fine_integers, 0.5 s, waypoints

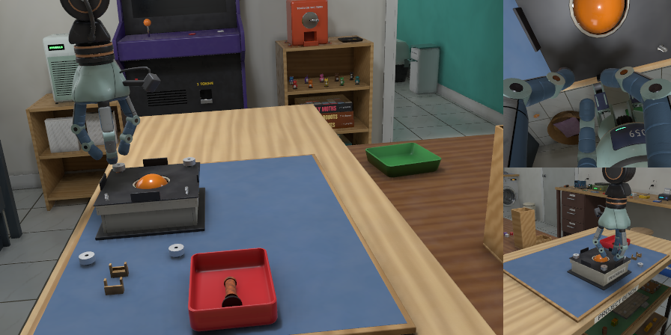R 388 65 116, 0 0 -100, -72 -70 0, 32, tips 0 -23 147, 21 12 147, -21 12 147. Base. Camera 583 -799 388, 4 94 -35, 100 -7 -6
38825,6509,11598,28928,-12223,87,3189,0,-2349,14669,2098,1215,14687,-2085,1207,14671,0,0,0

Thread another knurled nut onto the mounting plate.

38367,1146,11618,30984,-5120,81,3176,0,-2285,14659,2088,1190,14696,-2087,1249,14681,1,-7,-3
